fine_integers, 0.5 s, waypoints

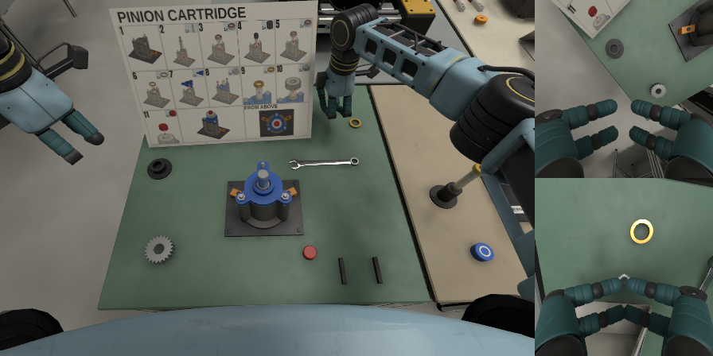R 608 -179 39, 0 0 -100, -99 -15 0, 3, tips 19 -9 108, 19 10 109, -19 6 107, -19 -6 107. L 372 286 216, 0 0 -100, -60 -80 0, 14, tips 19 15 109, 19 -15 109, -19 -14 109, -19 14 109. Base. Camera 120 -1 547, 49 -1 -87, -3 -100 0
60766,-17922,3891,-23785,20506,3,296,1861,-905,10839,1857,1011,10906,-1857,598,10712,-1857,-565,10715,37179,28621,21594,29764,-9976,-23,1366,1855,1497,10916,1857,-1489,10923,-1857,-1423,10862,-1857,1422,10863,0,0,0

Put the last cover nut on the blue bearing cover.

58331,-20107,5715,-23757,20553,-14,0,1864,-492,10581,1857,285,10349,-1857,135,10369,-1857,-163,10426,37171,28627,21595,29778,-9980,-27,1352,1855,1491,10921,1857,-1534,10936,-1857,-1366,10800,-1857,1370,10804,-6,-2,0
